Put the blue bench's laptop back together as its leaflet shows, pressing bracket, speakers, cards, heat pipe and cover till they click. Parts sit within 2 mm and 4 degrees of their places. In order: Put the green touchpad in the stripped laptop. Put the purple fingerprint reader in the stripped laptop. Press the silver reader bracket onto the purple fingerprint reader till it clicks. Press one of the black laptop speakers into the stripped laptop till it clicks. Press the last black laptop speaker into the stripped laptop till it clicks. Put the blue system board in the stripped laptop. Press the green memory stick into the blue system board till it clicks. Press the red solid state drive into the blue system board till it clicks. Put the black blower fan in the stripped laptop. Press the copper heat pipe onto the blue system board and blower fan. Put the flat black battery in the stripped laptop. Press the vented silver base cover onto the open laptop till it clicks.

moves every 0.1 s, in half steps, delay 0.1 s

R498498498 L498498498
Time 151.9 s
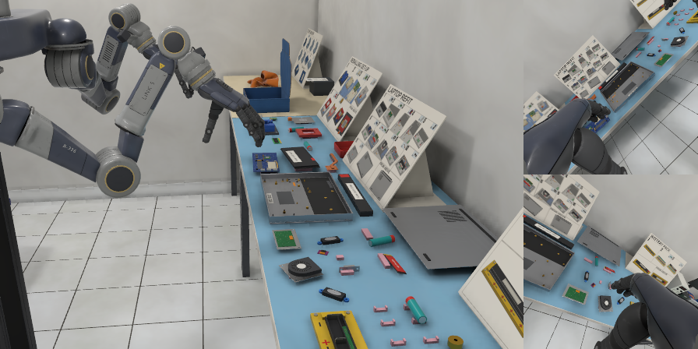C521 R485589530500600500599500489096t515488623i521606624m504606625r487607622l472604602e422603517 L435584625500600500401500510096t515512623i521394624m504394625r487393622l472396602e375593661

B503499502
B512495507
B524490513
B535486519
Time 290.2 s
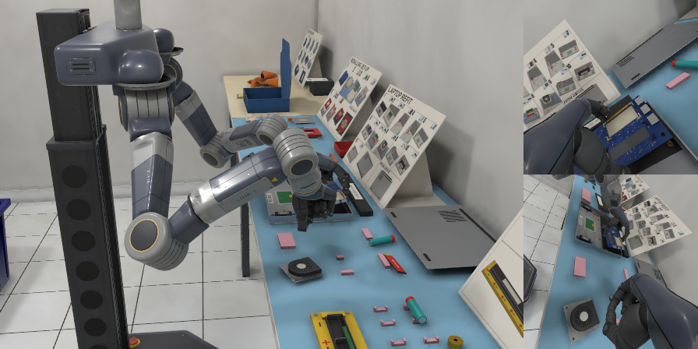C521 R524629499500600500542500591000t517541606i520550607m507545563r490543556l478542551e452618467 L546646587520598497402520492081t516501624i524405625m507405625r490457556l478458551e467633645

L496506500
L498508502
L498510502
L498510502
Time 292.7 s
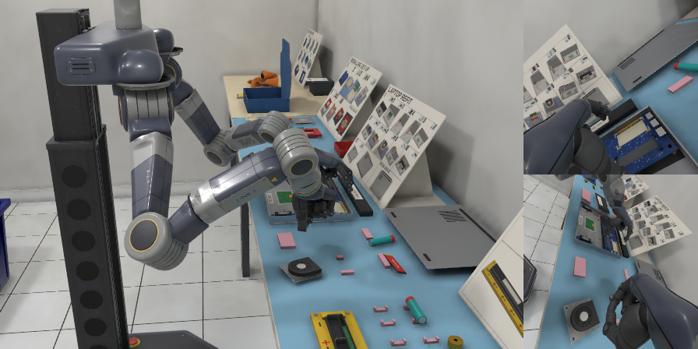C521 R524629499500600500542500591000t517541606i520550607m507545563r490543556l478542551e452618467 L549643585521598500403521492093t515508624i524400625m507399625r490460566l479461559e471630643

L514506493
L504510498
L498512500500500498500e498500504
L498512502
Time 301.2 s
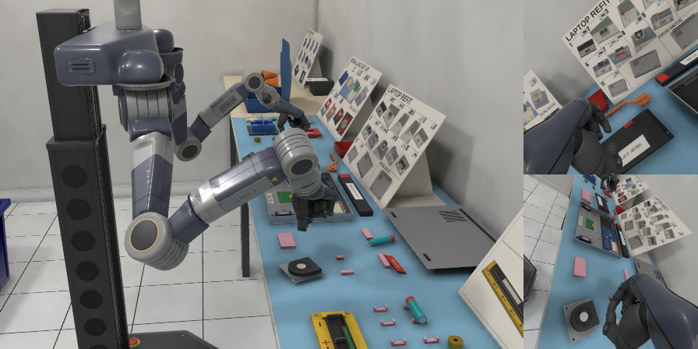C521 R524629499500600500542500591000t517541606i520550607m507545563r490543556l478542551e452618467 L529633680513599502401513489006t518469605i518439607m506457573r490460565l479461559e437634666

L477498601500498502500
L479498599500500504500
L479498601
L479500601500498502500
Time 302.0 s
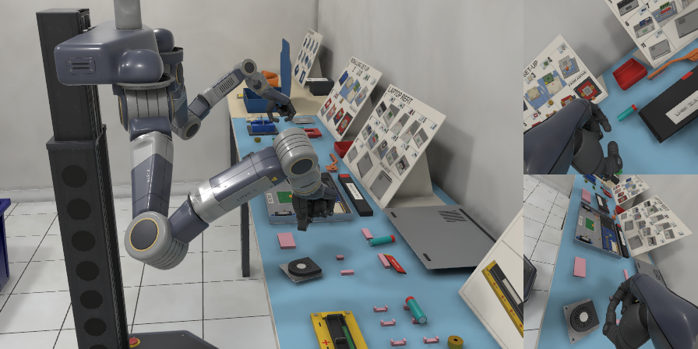C521 R524629499500600500542500591000t517541606i520550607m507545563r490543556l478542551e452618467 L519633725509600501401509487008t518469607i518437608m506457574r490460566l478461559e435620683

L482508585502500502500e511460529
L487526563
L492542536
L495550516
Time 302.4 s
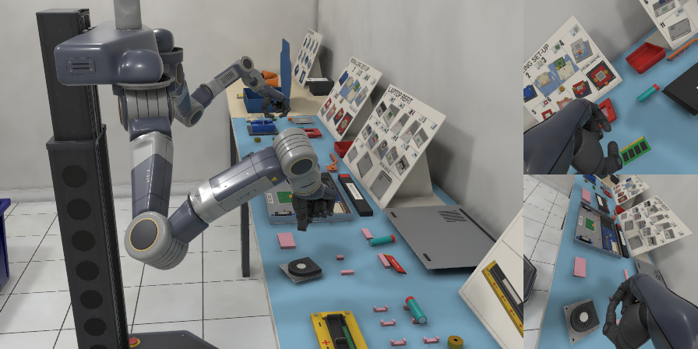C521 R524629499500600500542500591000t517541606i520550607m507545563r490543556l478542551e452618467 L516636744507600501401507488008t518469607i518437608m506457574r490460566l478461559e438612689

L496550504
L498540498
L498526496
hold
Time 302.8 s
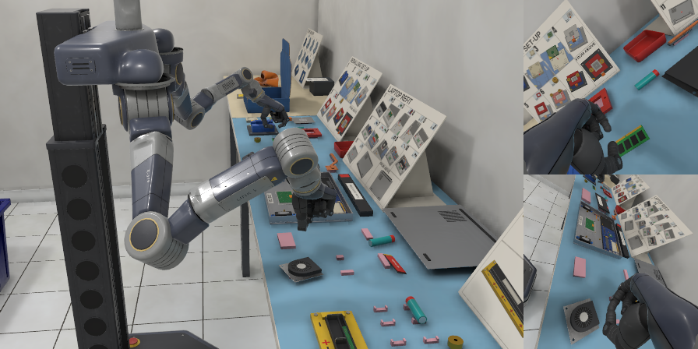C521 R524629499500600500542500591000t517541606i520550607m507545563r490543556l478542551e452618467 L515646746507600501401507487008t518469607i518437608m506457574r490460566l478461559e438614687

hold
hold
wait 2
L500498496
hold
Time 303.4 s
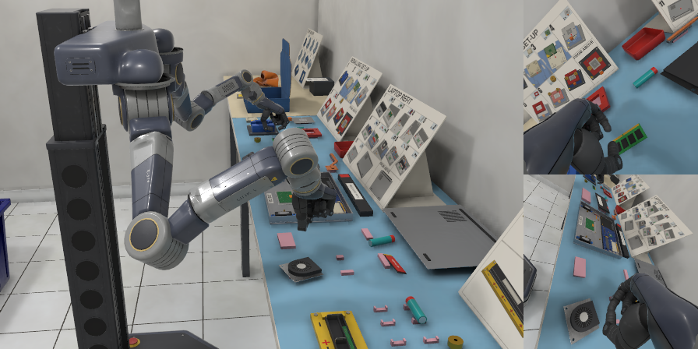C521 R524629499500600500542500591000t517541606i520550607m507545563r490543556l478542551e452618467 L515648746507600501401507487008t518469607i518437608m506457574r490460566l478461559e438615687

hold
hold
L498508490
L497520484
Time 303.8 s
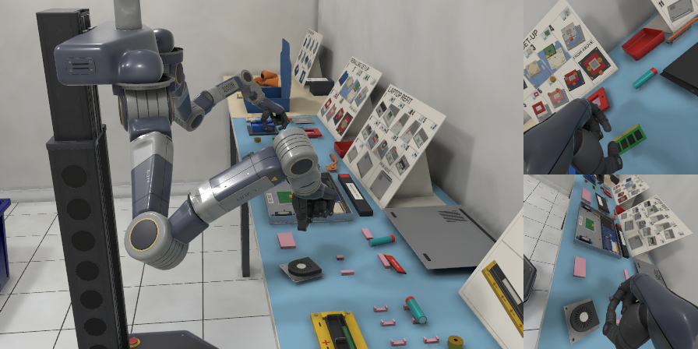C521 R524629499500600500542500591000t517541606i520550607m507545563r490543556l478542551e452618467 L515648745507600501401507487008t518469607i518437608m506457574r490460566l478461559e438615687

L499530486
L500534490
L498530494
L498522498
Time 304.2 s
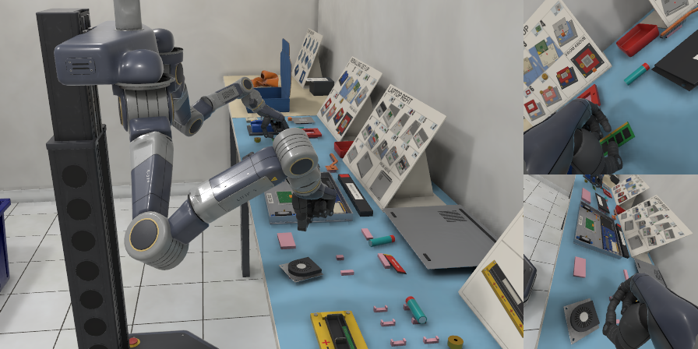C521 R524629499500600500542500591000t517541606i520550607m507545563r490543556l478542551e452618467 L515655743507600501401507487008t518469607i518437608m506457574r490460566l478461559e438619684

hold
L498500498500500500500
L498498498
Lt500495500i501505500
hold
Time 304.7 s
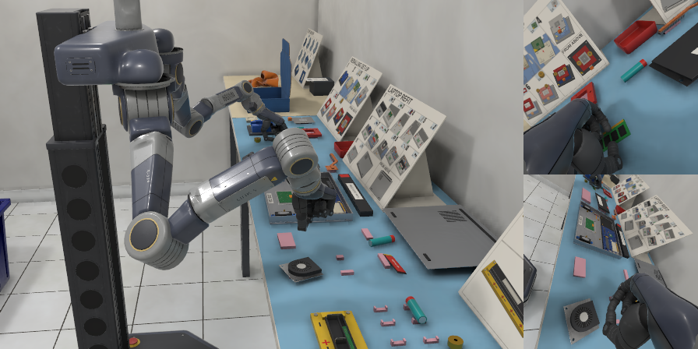C521 R524629499500600500542500591000t517541606i520550607m507545563r490543556l478542551e452618467 L515657743507600501401507487008t518469607i518437608m506457574r490460566l478461559e438620683

Li501506500
Lt500501499i500501499
Lt500499498i500503498m500500498r500500499l501500499
Li500503497m500500497r500500497l501500497
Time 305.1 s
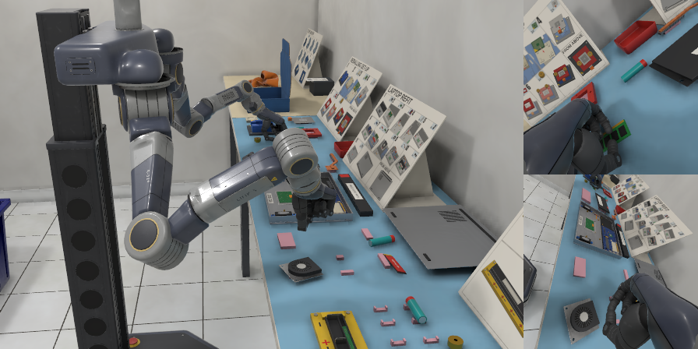C521 R524629499500600500542500591000t517541606i520550607m507545563r490543556l478542551e452618467 L515657743507600501401507487003t518467607i518441608m506457574r490460566l478461559e438620683

Lt500497498i500504498m500500497
Lt500497499m500500497r500500497
Lm500500497r500500497l500500498
Lm500500497l500500498
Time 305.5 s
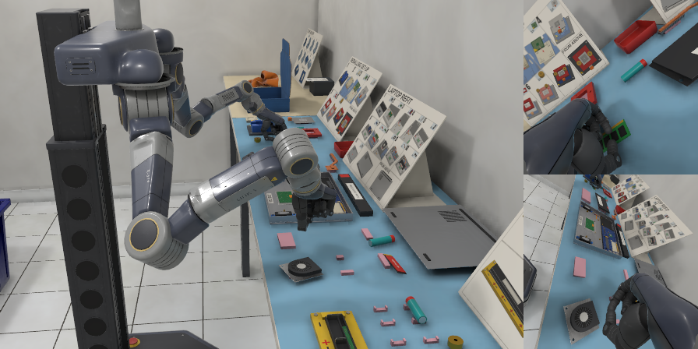C521 R524629499500600500542500591000t517541606i520550607m507545563r490543556l478542551e452618467 L515657743507600501401507487003t518467606i518441608m506457570r490460562l479461556e438620683

Lm500500497r500499498
L498492500l500499498
L498480500
L498462500t500497498m500499499r500499499
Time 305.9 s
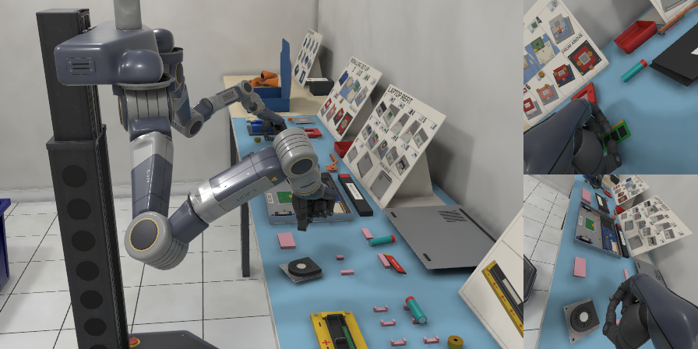C521 R524629499500600500542500591000t517541606i520550607m507545563r490543556l478542551e452618467 L515657743507600501401507487003t518467607i518441608m506457567r490459560l479460554e438620683

L498444498e495482516
L500430496
L500420492
L505426472
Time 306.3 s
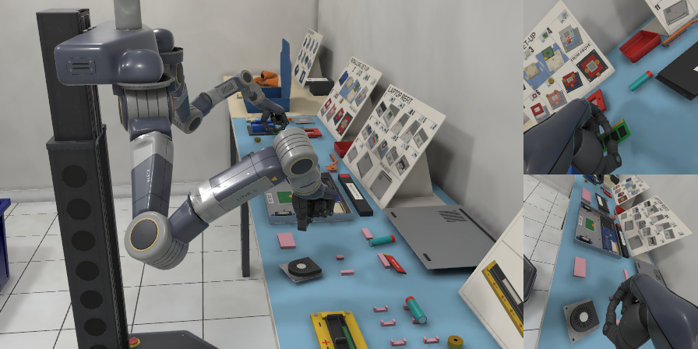C521 R524629499500600500542500591000t517541606i520550607m507545563r490543556l478542551e452618467 L515645743507600501401507487004t518467607i518441608m506456566r490459559l479460553e437616686

L511444443
L516468417498502502500
L519486405e495528476
L521498399e495532472
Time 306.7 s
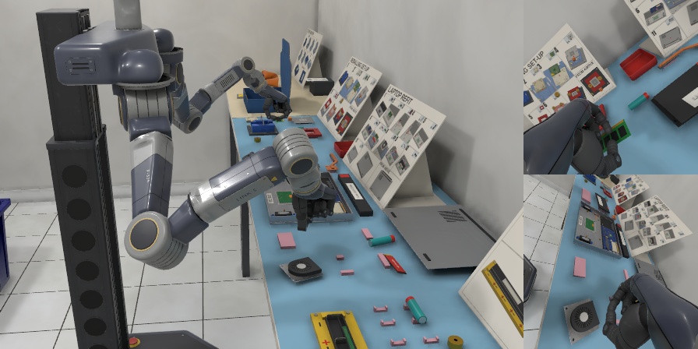C521 R524629499500600500542500591000t517541606i520550607m507545563r490543556l478542551e452618467 L518633731507600501401507488004t518467607i518441608m506456566r490459559l479460553e436618685

L521500399
L523498397500502502500
L521498399
L521500399
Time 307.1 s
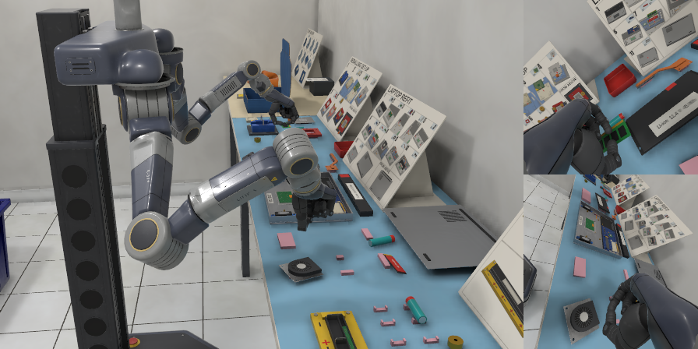C521 R524629499500600500542500591000t517541606i520550607m507545563r490543556l478542551e452618467 L524633706506600502401506489004t518467607i518441608m506456566r490459559l479460553e437626676

L521500399e511518477
L521498399498502502500
L521498399
L521500399
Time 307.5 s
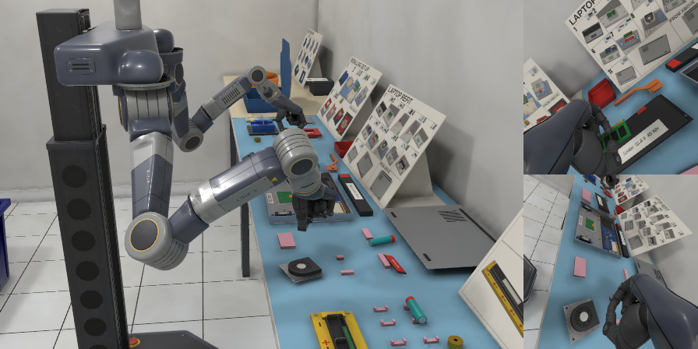C521 R524629499500600500542500591000t517541606i520550607m507545563r490543556l478542551e452618467 L528633686505600501401505489004t518467607i518441608m506456566r490459559l479460553e439629672

L521500399
L521498399500502500500e529502489
L521498399500502502500e534496490
L521498401e539496488
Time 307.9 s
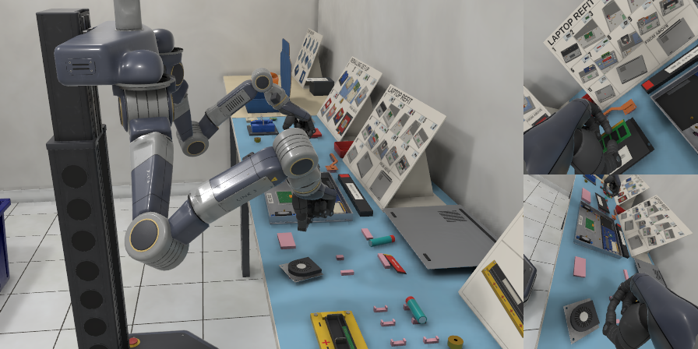C521 R524629499500600500542500591000t517541606i520550607m507545563r490543556l478542551e452618467 L534633660504600501401505490004t518467607i518441608m506456566r490459559l479460553e447631668

L521500401e543496486
L519500399498502500500e549492486
L521498399
L521498401500502500500
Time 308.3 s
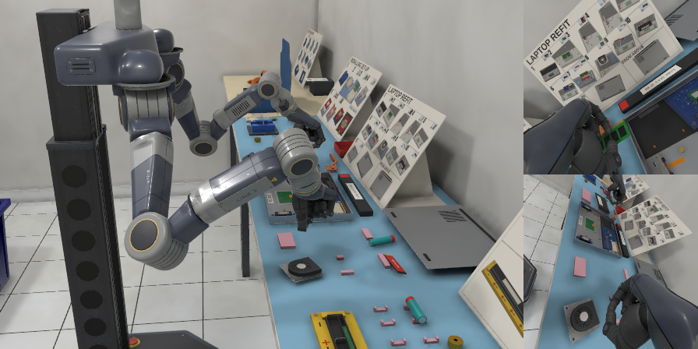C521 R524629499500600500542500591000t517541606i520550607m507545563r490543556l478542551e452618467 L538633640504600500401504490004t518467607i518441608m506456566r490459559l479460553e454630665

L521500401
L521500399
L519498399e564474467
L519498401500502502500
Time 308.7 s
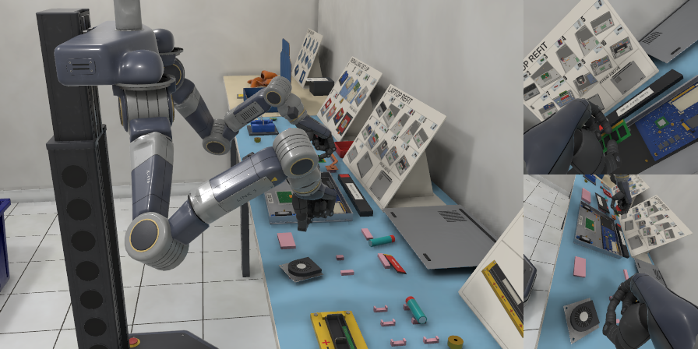C521 R524629499500600500542500591000t517541606i520550607m507545563r490543556l478542551e452618467 L544633617503600500400503491004t518467607i518441608m506456566r490459559l479460553e468627659

L521500401
L521500401
L519500403
L516510419498500500500
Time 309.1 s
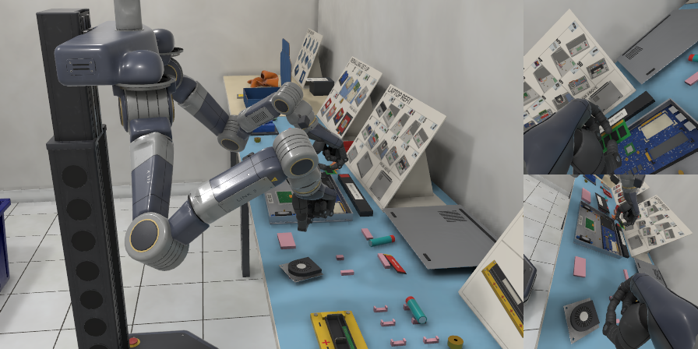C521 R524629499500600500542500591000t517541606i520550607m507545563r490543556l478542551e452618467 L549633592502600501400502492004t518467607i518441608m506456566r490459559l479460553e484619645

L511528441e516490467
L506544466
L501554488
L498552500
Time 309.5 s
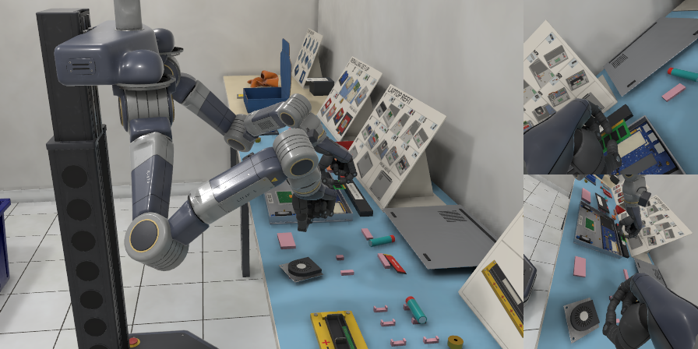C521 R524629498500600500542500591000t517541606i520550607m507545563r490543556l478542551e452618467 L552639580502600500400502492004t518467607i518441608m506456566r490459559l479460553e485619640

L498540502
L498524502
L498510502
hold
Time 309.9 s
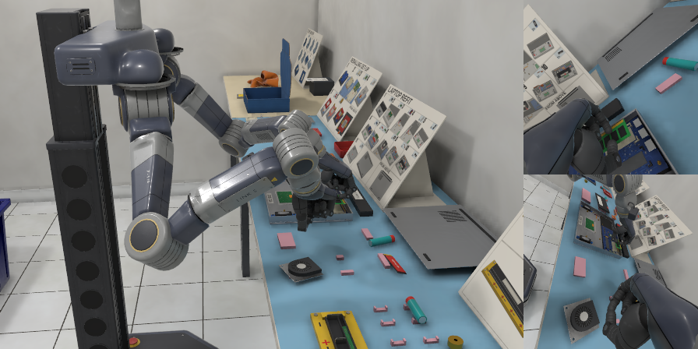C521 R524629499500600500542500591000t517541606i520550607m507545563r490543556l478542551e452618467 L552648580502600500400502492004t518467607i518441608m506456566r490459559l479460553e482623640

hold
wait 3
L498498504
hold
hold
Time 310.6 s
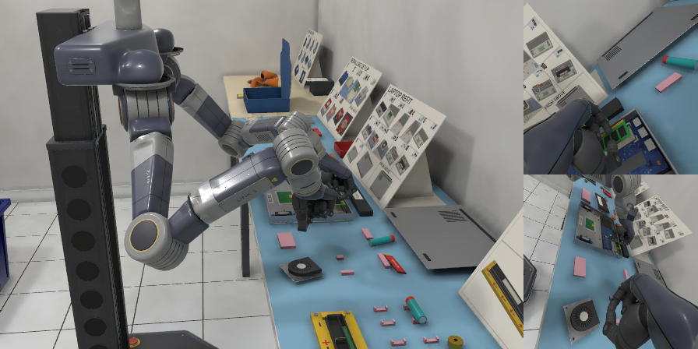C521 R524629499500600500542500591000t517541606i520550607m507545563r490543556l478542551e452618467 L552648580502600500400502492004t518467607i518441608m506456566r490459559l479460553e482623640

hold
L496508500500498500500
L494516500
L496512502500498500500
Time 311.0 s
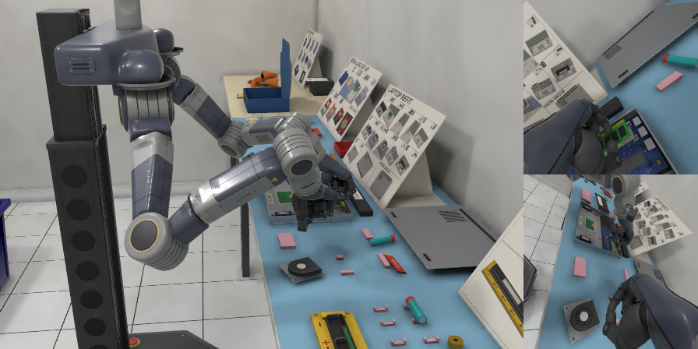C521 R524629499500600500542500591000t517541606i520550607m507545563r490543556l478542551e452618467 L552650580502600500400502491004t518467607i518441608m506456566r490459559l479460553e481623640

hold
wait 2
L498500500
L498502500500502500500
L498506500
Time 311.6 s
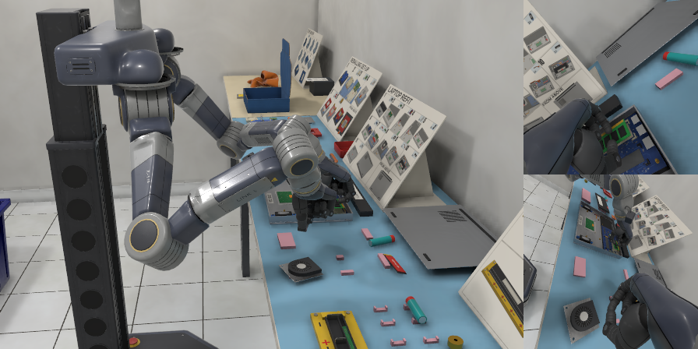C521 R524629499500600500542500591000t517541606i520550607m507545563r490543556l478542551e452618467 L552651580502600500400502491004t518467607i518441608m506456566r490459559l479460553e480624640

L498508502i500502499
L498506502t500499500i500501500
Lt500501500i500499500
Lt500503500i500498500
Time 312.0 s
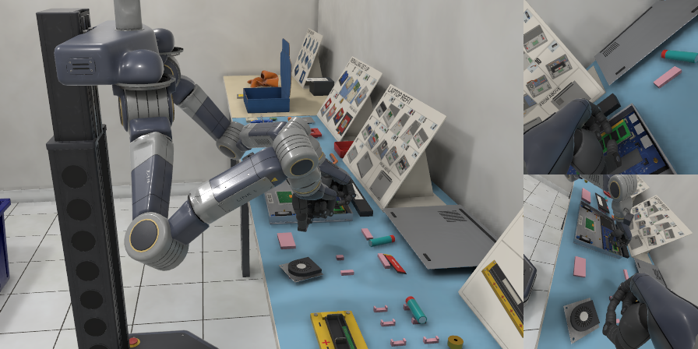C521 R524629499500600500542500591000t517541606i520550607m507545563r490543556l478542551e452618467 L552653580502600500400502491004t518467607i518441608m506456566r490459559l479460553e480624640

Lt500504500i500496500
Lt500502500
Li499497500
hold
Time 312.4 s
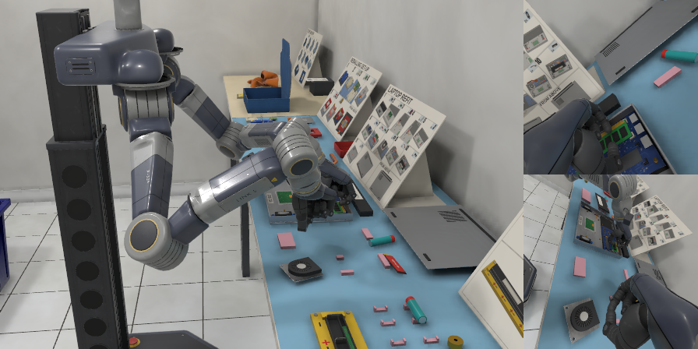C521 R524629499500600500542500591000t517541606i520550607m507545563r490543556l478542551e452618467 L552653580502600500400502491009t518470607i518438608m506456566r490459559l479460553e480624640

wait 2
L498498500
L498496500t500496500i500503500m500501508r500501507l500501506
Lt500495500i501505500
hold
L498498502t500497500i501505500
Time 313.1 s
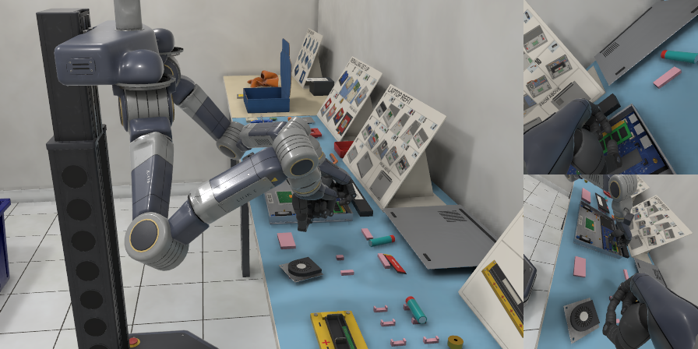C521 R524629499500600500542500591000t517541606i520550607m507545563r490543556l478542551e452618467 L552652580502600500400502491002t518466607i519441608m506457574r490460566l478461559e480624640

Li500505500
Lt500498500i500505500
Lt500498500i500505500
Lt500497500
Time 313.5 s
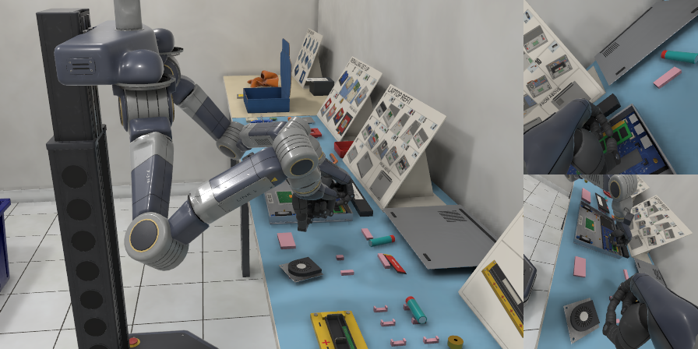C521 R524629499500600500542500591000t517541606i520550607m507545563r490543556l478542551e452618467 L552652580502600500400502491000t518463607i519447608m507457574r490460566l478461559e480624640

Lt500497500
L498500504500500496500t500496500
L498500506500502494500t500495500
L498500506500502494500t500499499i500502499
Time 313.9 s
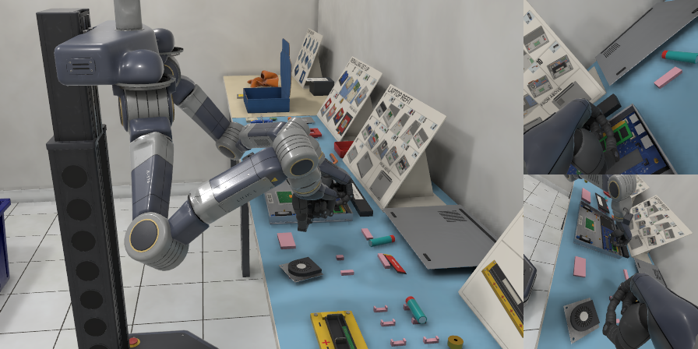C521 R524629499500600500542500591000t517541606i520550607m507545563r490543556l478542551e452618467 L552652581504600500400504492000t518460607i519448608m507457574r490460566l478461559e479625641

L498502506502500494500t500497498i501504498m500500498r500500498l501500498
L498506504m500500497r500500497
L498510502500500498500i501504498m500500497l501500497
Lt501497498m500500497r500500497
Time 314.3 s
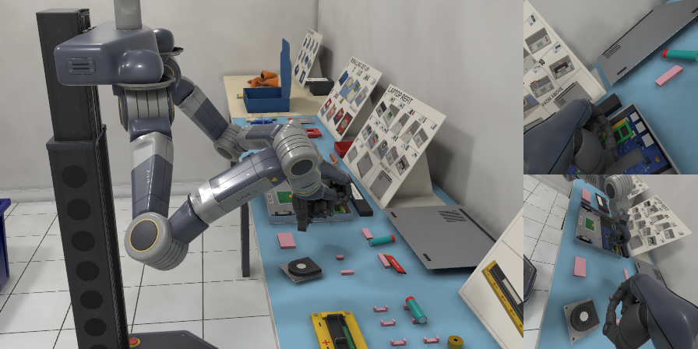C521 R524629499500600500542500591000t517541606i520550607m507545563r490543556l478542551e452618467 L552654581507600501401507492000t517460606i520449608m507457571r490460564l479461557e478626641

L498502502m500500497r500500497l500500498
L498488502m500500497r500500497l500500498
L498472502m500500497r500499498l500499498e514486503
L498448500m500499498r500499498e524478503
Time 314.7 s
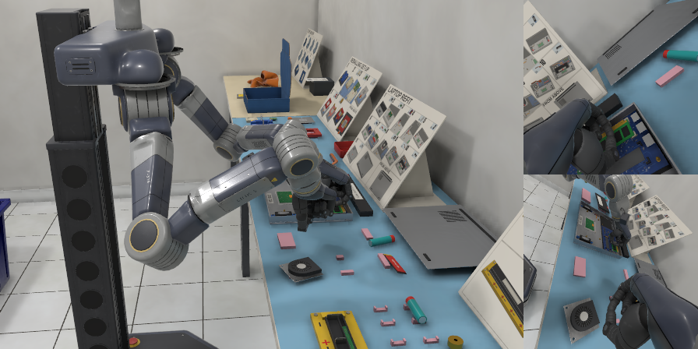C521 R524629499500600500542500591000t517541606i520550607m507545563r490543556l478542551e452618467 L552652581507600501401507492000t518460606i520449608m507457568r490460561l479460555e478626641

L498434502l500499499
L498442500
L498460502
L498478502
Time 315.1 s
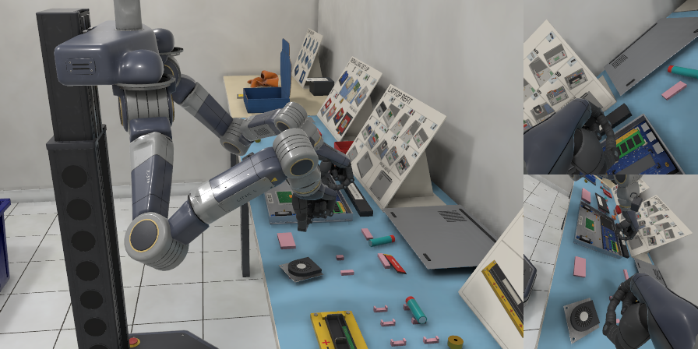C521 R524629499500600500542500591000t517541606i520550607m507545563r490543556l478542551e452618467 L552639581507600501401507492000t518460606i520449608m507456566r490459559l479459553e483621641

hold
L498498502
hold
Ri503486490 L498498504t500495497i500504497
R506500502500504500500t502509494i502493494m500499502r500499502l500499501 L495498514t501490494i501509494
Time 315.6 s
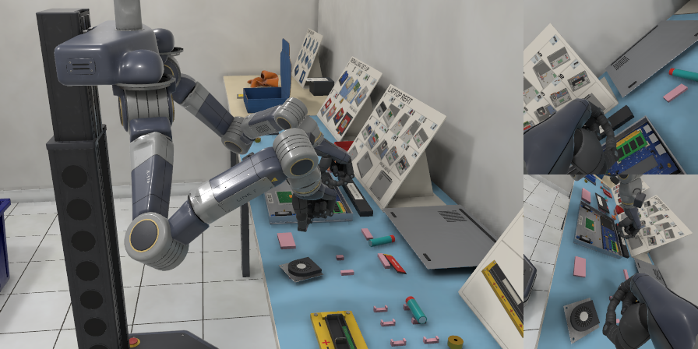C521 R524629499500600500542500591000t517541606i520550607m507545563r490543556l478542551e452618467 L552638581507600501401507492000t518460606i520449608m507456566r490459559l479459553e484620641

R516504503500510500500t500495499i499508499m500499504r500499504l500499503 L489496531500502500500t502485490i503514490m500500499r499499499
R530508507500518500500t499486501i498515500m500499509r500497507l501497506 L485496557t502484489i503515489m500500498r499499498l500500499
R543510510500524500500t499484502i497518501m500500506r500498508l501498507 L478494577500502502500t503484489m500500497l500499498e464518550
R553512511500528498500t500488502i498513501r500499505 L474492591500504502500r500499498e455518556
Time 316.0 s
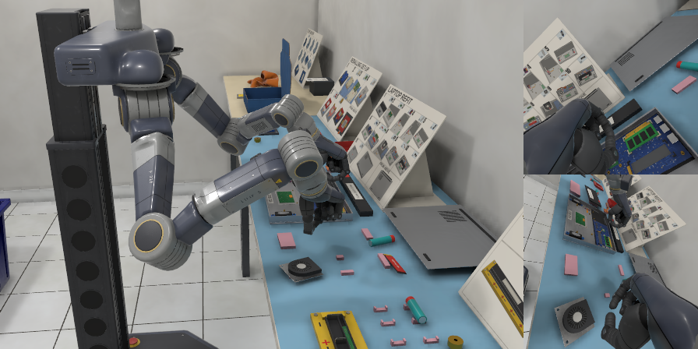C521 R531631499499600500553500585010t517529606i518564607m507543571r490540563l479539557e455619468 L549638593506600501400506493000t517459606i520450607m507456565r490458558l478459552e478623648

R559516511500532498500t500494501i499507501m499500504 L473490599500504502500m500499498e447520553
R563516511500534500500t500497500r500500501 L471490602500504502500r500499499l500500499e442520547
R563516509500536500500t500499499 L471492602500504502500e440518543
R563516509500536498500 L473492603500504502500e442514537
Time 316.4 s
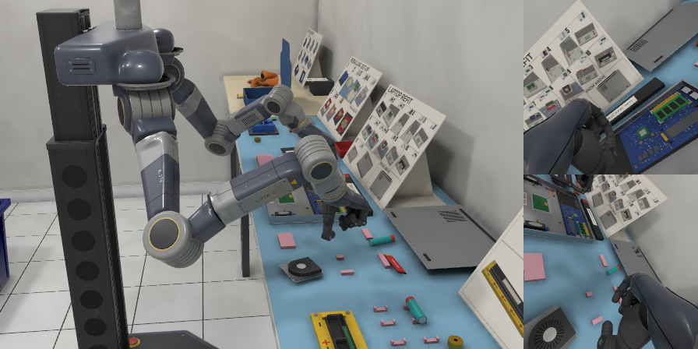C521 R543635501499600500570500571019t517523607i517571608m506543574r490540565l479539559e459619469 L544636612506600500400506496000t517459606i520450607m507455563r490457556l478458551e468627657

R563516511500534498500 L471492604e444512533
R565516511500534498500 L471490604500502502500
R565516509500536498500 L473490601500504502500
R563516509498536498500 L473492601500504502500
